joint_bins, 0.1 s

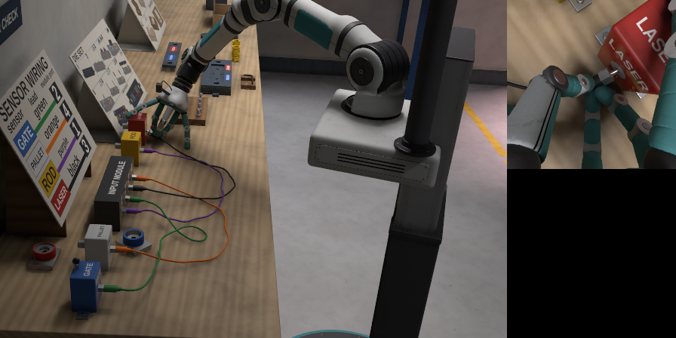R joints 29 71 64 45 59 13, 702 -189 33, 26 55 -80, 38 -81 -44, 6, tips 0 -8 143, 99 -34 139, 6 11 146, -6 11 146, -98 -34 140. Torso joints 789. Base. Camera -67 1551 902, 23 -86 -46, -96 -29 7

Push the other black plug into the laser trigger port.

129 129 125 125 132 131 11 128 128 128 128 128 128 128 128 128 128 128 128 128 128 128 128 128 128 128
